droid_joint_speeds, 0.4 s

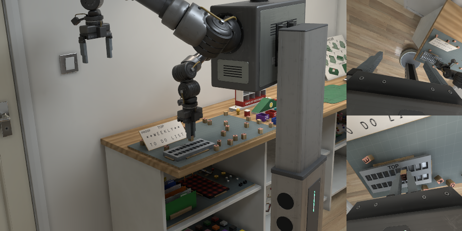R joints 74 10 -111 96 -67 -18 5, 424 -84 75, 0 0 -100, -18 -98 0, 15. L joints 130 27 -127 89 -75 35 145, 563 290 472, 0 0 -100, 0 -100 0, 110. Torso joints 882. Base. Camera -715 1408 750, 61 -74 -30, -78 -63 -4

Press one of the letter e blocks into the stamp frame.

[-0.08, -0.02, -0.04, -0.12, 0.08, -0.04, -0.10, 0.93, 0.00, 0.01, 0.00, 0.01, 0.00, 0.00, 0.00, 0.00, 0.000, 0.000, 0.000, 0.000]
